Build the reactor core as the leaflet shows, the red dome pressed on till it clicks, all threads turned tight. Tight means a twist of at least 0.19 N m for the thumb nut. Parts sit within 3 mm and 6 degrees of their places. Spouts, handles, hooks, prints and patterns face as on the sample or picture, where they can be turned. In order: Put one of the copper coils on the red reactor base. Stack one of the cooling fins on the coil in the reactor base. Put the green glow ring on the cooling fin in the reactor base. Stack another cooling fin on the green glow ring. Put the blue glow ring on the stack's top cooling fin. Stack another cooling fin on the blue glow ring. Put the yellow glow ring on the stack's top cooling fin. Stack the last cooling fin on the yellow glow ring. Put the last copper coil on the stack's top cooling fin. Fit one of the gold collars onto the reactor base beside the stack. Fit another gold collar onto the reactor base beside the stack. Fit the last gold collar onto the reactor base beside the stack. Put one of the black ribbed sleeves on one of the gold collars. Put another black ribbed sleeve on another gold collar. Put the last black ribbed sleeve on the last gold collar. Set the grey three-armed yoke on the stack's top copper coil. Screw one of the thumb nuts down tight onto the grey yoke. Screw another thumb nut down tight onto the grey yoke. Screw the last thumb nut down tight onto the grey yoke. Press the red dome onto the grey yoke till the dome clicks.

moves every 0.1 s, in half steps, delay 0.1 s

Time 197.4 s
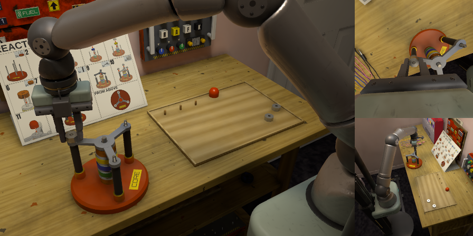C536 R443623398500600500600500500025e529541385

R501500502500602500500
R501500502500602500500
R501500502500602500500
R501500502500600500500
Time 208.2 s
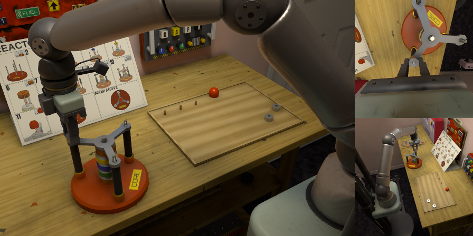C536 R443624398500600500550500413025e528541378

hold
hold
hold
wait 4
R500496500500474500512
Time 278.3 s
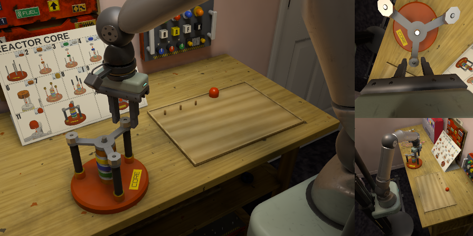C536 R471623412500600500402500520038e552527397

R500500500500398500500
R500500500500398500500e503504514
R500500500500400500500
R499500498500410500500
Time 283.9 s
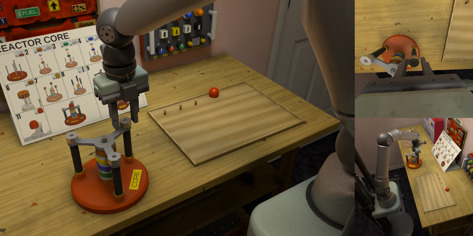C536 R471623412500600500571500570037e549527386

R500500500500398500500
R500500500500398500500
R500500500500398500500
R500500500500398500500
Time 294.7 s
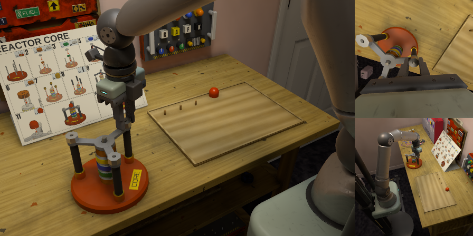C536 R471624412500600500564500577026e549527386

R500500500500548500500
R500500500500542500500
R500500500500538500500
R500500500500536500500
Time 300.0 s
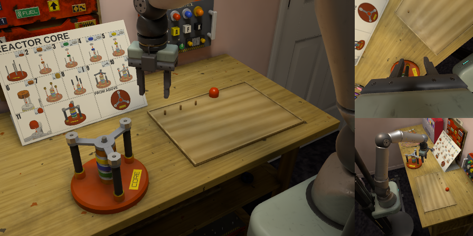C536 R491618439500600500599500484052e557523389

R560526581502468499500
R560528581502470499500
R562528580500470500500
R558528581500468500500
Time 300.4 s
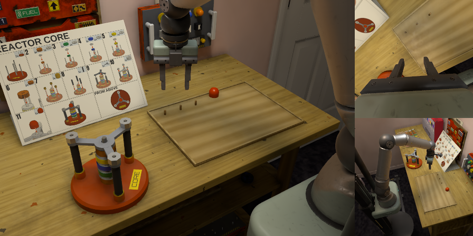C536 R504624457500600500600500508052e557525398

R560526581502468499500
R560526581502468499500
R560528581500470500500
R560528581500470500500e497522552
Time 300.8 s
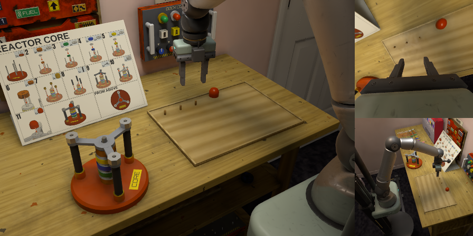C536 R517630475500600500595500532052e557528409

R560530581500470500500
R556536576502474499500
R550544565502482499500
R537546551500490500500
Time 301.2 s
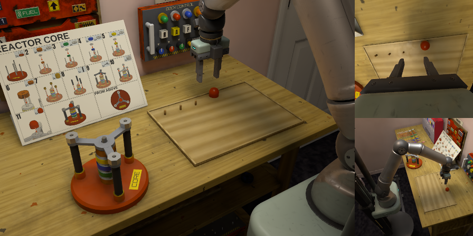C536 R530638493500600500586500550052e557534421

R521538531
R510528511
R503512501
R500504500
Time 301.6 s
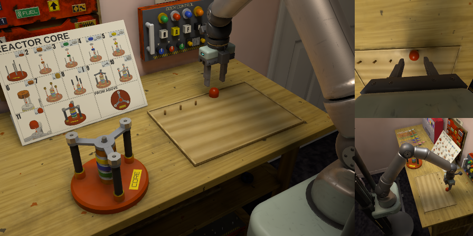C536 R534645499500600500585500553052e557538426

hold
R500500500
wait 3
R500510500
R500520500
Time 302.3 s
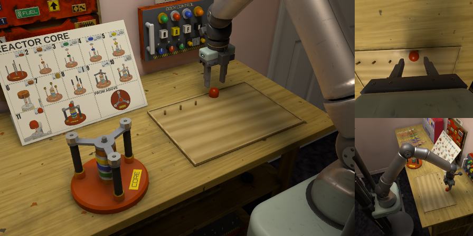C536 R534646499500600500585500553052e557538426

R501530502
R500534500
R500530500
R500518500
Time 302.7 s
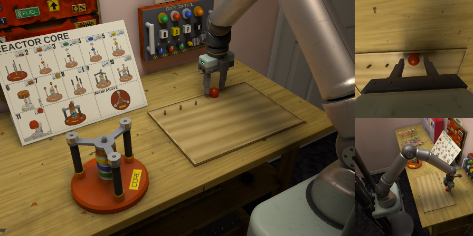C536 R534653499500600500585500553052e555541429

R500508500
hold
hold
R500498500500500500460
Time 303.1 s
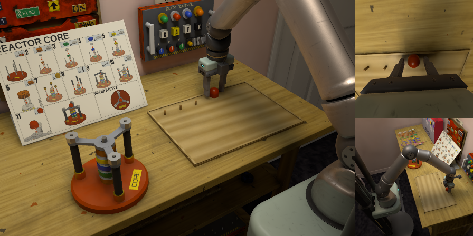C536 R534654499500600500585500553052e555541430

R500498500500500500460
R500500500500500500465
hold
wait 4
R497484499
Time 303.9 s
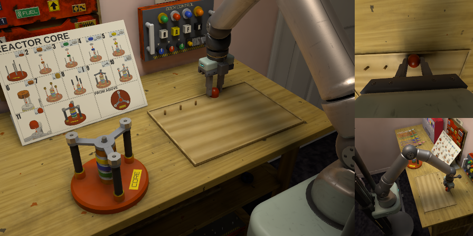C536 R534654499500600500585500553033e555541430

R494468494
R479452471
R463444447
R450444431
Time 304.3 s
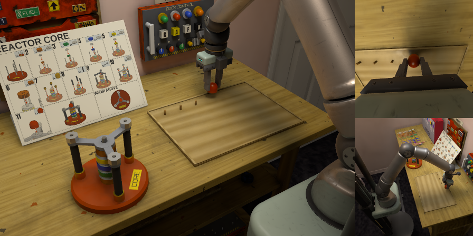C536 R529644493500600500585500553033e556535422

R443452422500498500500
R441458421
R440460419500498500500
R439460417
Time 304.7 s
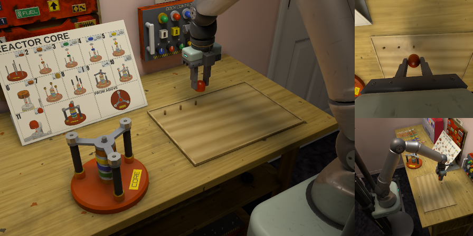C536 R516634475500600501584500554033e557528409

R439460417498498501500
R440462419498496501500
R440462419
R439462417500498500500
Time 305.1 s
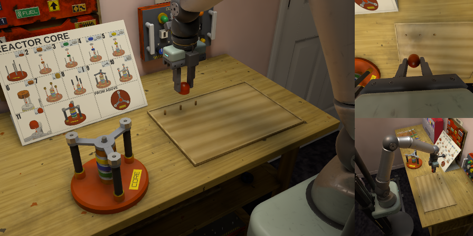C536 R503625456500600500583500556033e559524398

R439464417500496500500
R437466418
R437470416
R436476414500498500500e485502469
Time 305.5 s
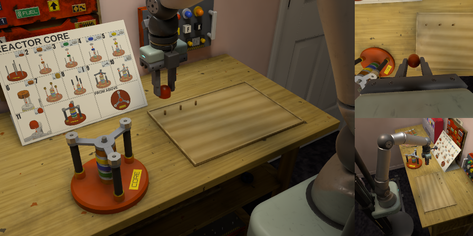C536 R490618437500600501582500557033e559523391

R437480416500496500500e481504471
R436486414
R435488412498498501500
R435494412498498501500
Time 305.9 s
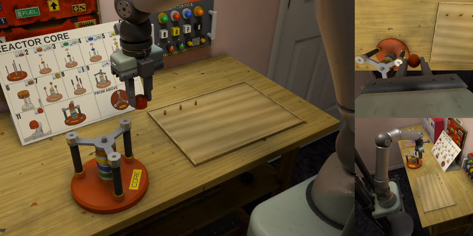C536 R476614418500600500581500559033e554524385

R436498414500496500500
R441504423
R449510433
R467516454
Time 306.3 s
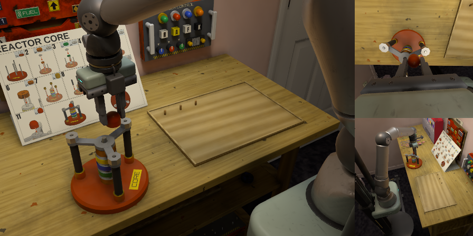C536 R463615400501600501580499560033e547527381

R483518476
R493512492
hold
hold
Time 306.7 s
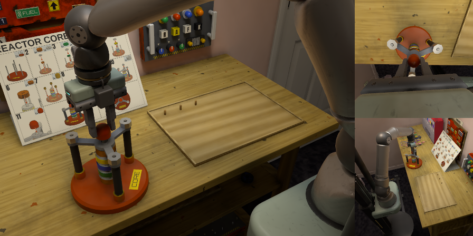C536 R461617397500600500580500560033e545529380

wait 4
R502502499
R502504499
R500506500
R501510502
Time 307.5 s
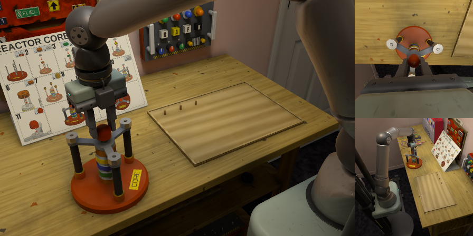C536 R461618397500600500580500560033e544529380

R501512502
R500512500
R500512500
R500508500
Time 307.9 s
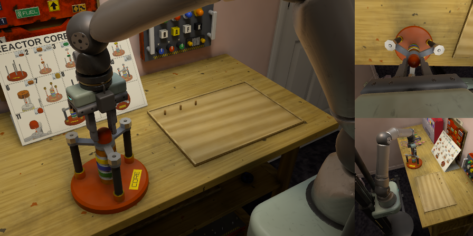C536 R461621397500600500580500560033e544529380

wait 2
R500506500
R500510500
R500514500
R500516500
hold
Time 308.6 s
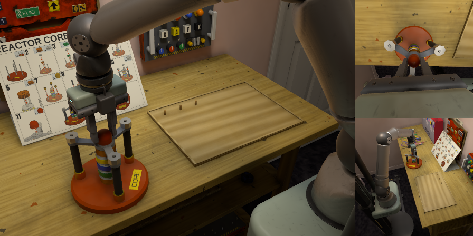C536 R461621397500600500580500560033e543529380

hold
R500506500
R500498500
hold
R500496500
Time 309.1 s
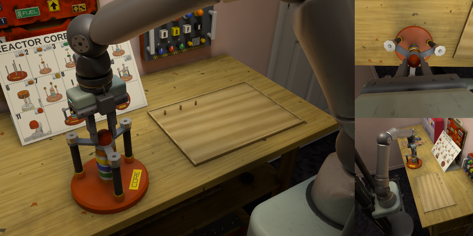C536 R461621397500600500580500560033e544529380

hold
hold
R500498500
R500500500500500500512
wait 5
R502486499
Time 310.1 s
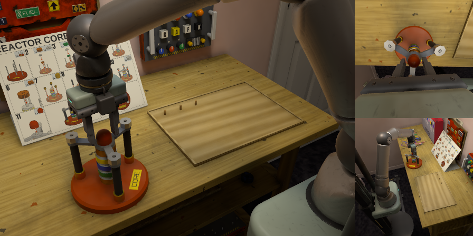C536 R461621397500600500580500560045e543529380

R502468499
R506440498
R514422497
R532422495
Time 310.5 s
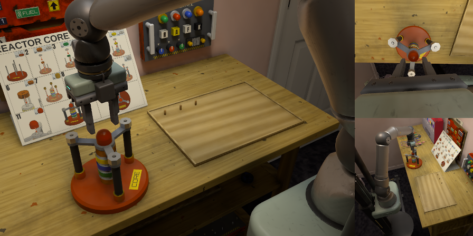C536 R463609397500600500580500560045e548526380

R544436493
R540458492
R526478495
R512492498
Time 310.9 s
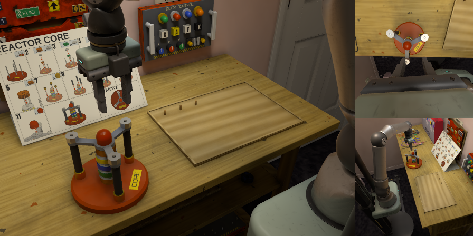C536 R471599396500600501580500560045e558522379

hold
hold
hold
hold
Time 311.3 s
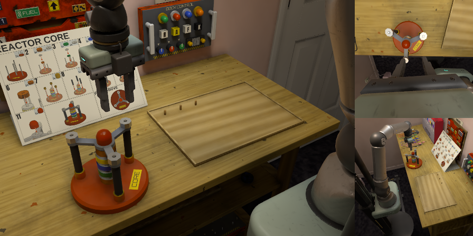C536 R471599396500600500580500560045e558522379

hold
hold
hold
hold
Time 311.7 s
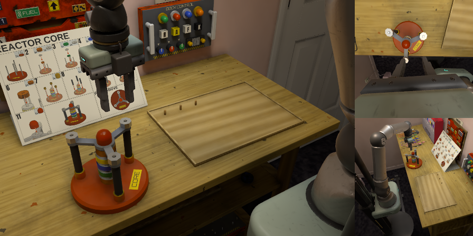C536 R471599396500600500580500560045e558522379

done
